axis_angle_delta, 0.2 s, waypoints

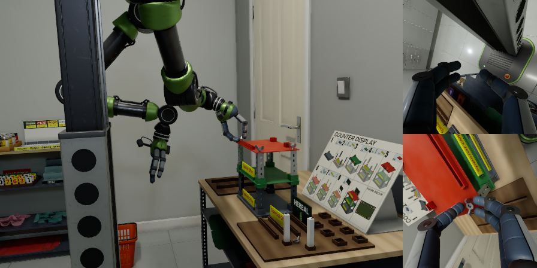R 433 276 258, 41 -19 -89, -77 46 -45, 15, tips 0 -18 146, 12 14 146, -12 15 146. L 75 130 163, -21 -64 -74, -25 76 -60, 32, tips 0 25 145, 12 -24 147, -12 -24 146. Base. Camera 23 -1069 474, 18 97 -14, 98 -19 -3

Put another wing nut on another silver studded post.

right position: 0.0 0.0 0.0; rotation: -0.70 0.71 -0.06 0.5; gripper: 1.7; thumb: 0.0 0.1 0.0; index: 0.0 0.2 0.0; middle: 0.0 0.1 0.0
left position: 0.0 0.0 0.0; rotation: 0.36 0.42 -0.83 0.3; gripper: 3.2; thumb: 0.0 0.0 0.0; index: 0.0 0.0 -0.1; middle: 0.0 0.0 0.0
base: 0.0 0.0 0.0
